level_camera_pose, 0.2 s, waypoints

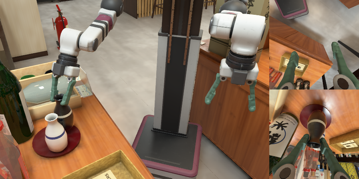R -258 500 692, -23 86 -45, 88 -1 -47, 31. L 264 411 554, 0 100 0, 96 0 -29, 100. Camera 1307, 0 55 83, 100 0 0
R435625423477586455588499453031 L566603388500600500596500471100

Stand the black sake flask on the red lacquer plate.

R429625423471586459582500442000 L566603389
